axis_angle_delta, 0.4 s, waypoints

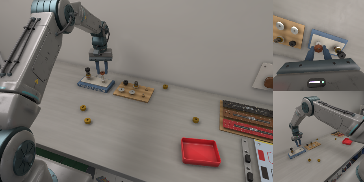R 710 126 915, -1 -1 -100, -38 92 0, 29. Base. Camera -73 -326 1435, 77 26 -58, 33 -94 3

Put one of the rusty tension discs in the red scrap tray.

position: 0.0 -0.2 1.0; gripper: 2.3
base: 0.0 0.0 0.0
